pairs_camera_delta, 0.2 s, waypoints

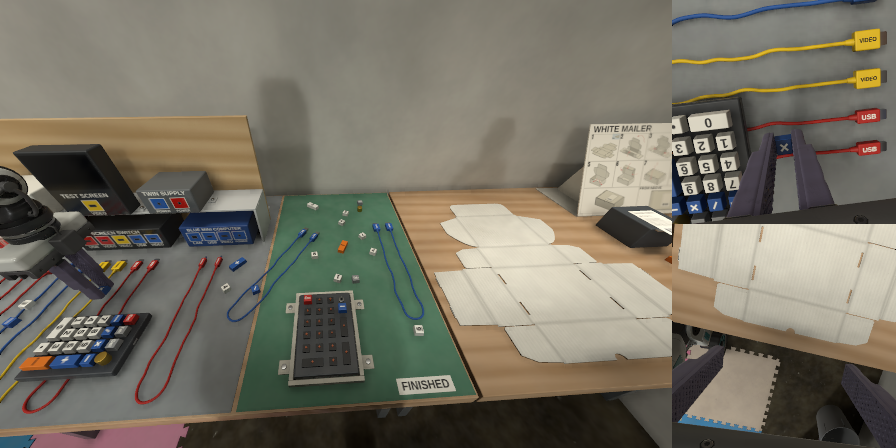R 528 43 268, 0 78 63, 99 -9 11, 128. L -523 143 496, 0 77 64, -8 -63 77, 18. Base. Head -8 39. Camera 473, 0 -78 -63

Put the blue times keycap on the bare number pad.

R: position x=+0 y=+0 z=+0 | L: position x=+56 y=-10 z=-13 rotation rx=-0.2 ry=+0.1 rz=-0.1 grip=-18 | base forward=+0 left=+0 turn_left=+0.0
